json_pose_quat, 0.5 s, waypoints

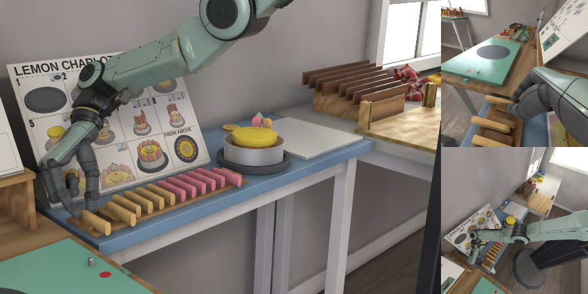R 566 -256 35, -22 41 -88, 91 42 -3, 0, tips 20 42 149, 21 71 150, 8 52 89, -14 49 79. Base. Camera 590 749 486, -26 -91 -32, -96 27 2
{"arm": {"position": [0.566, -0.256, 0.035], "rotation": [0.211, -0.524, -0.817, -0.115], "gripper": 0.000, "thumb": [0.020, 0.042, 0.149], "index": [0.021, 0.071, 0.150], "middle": [0.008, 0.052, 0.089], "ring": [-0.014, 0.049, 0.079]}, "base": [0.000, 0.000, 0.000]}

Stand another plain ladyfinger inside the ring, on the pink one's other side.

{"arm": {"position": [0.568, -0.259, 0.044], "rotation": [0.208, -0.527, -0.816, -0.115], "thumb": [0.021, 0.053, 0.146], "index": [0.023, 0.062, 0.147], "middle": [0.008, 0.052, 0.082], "ring": [-0.014, 0.049, 0.073]}, "base": [0.001, 0.000, -0.001]}
